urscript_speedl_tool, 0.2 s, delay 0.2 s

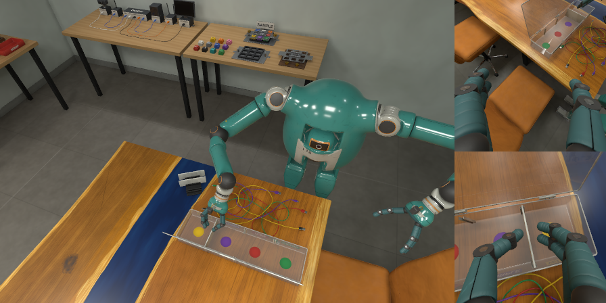R -122 1158 586, -35 83 -44, -85 -9 52, 22, tips 0 -20 146, 12 19 147, -12 19 147. L 542 981 464, -67 70 -23, -31 1 95, 126, tips 0 75 145, 12 -74 147, -12 -74 147. Base. Camera 2017, -3 75 66, 100 4 0

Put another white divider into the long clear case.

speedl(in_tool([-0.088, 0.199, -0.070, -0.32, 0.01, 0.53]), a=5) # right
rq_move(211) # right
set_thumb([0.000, 0.000, 0.000]) # right
set_index([0.000, 0.000, 0.000]) # right
set_middle([0.000, 0.000, 0.000]) # right
speedl(in_tool([0.000, 0.000, 0.000, 0.00, 0.00, 0.00]), a=5) # left
rq_move(0) # left
set_thumb([0.000, 0.000, 0.000]) # left
set_index([0.000, 0.000, 0.000]) # left
set_middle([0.000, 0.000, 0.000]) # left
set_base([0.000, 0.000, 0.00])
